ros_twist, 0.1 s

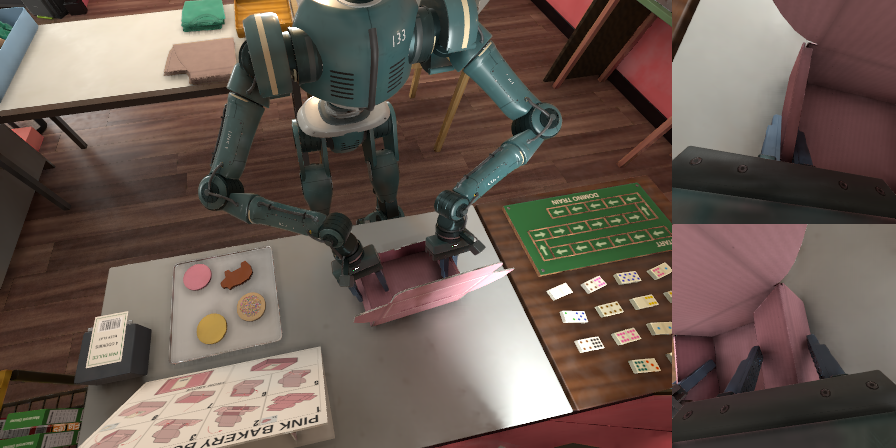R 515 -92 60, 50 31 -81, 3 -94 -34, 60. L 509 130 25, 49 1 -87, 3 -100 0, 9. Base. Camera 729 -234 831, -48 12 -87, 26 97 -1

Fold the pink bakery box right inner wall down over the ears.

right_twist: {linear: {x: -0.003, y: -0.008, z: -0.014}, angular: {x: -0.22, y: -0.02, z: -0.04}}
right_gripper: {position: 0.050}
left_twist: {linear: {x: 0.000, y: 0.000, z: 0.000}, angular: {x: 0.00, y: 0.00, z: 0.00}}
left_gripper: {position: 0.000}
cmd_vel: {linear: {x: 0.000, y: 0.000}, angular: {z: 0.00}}
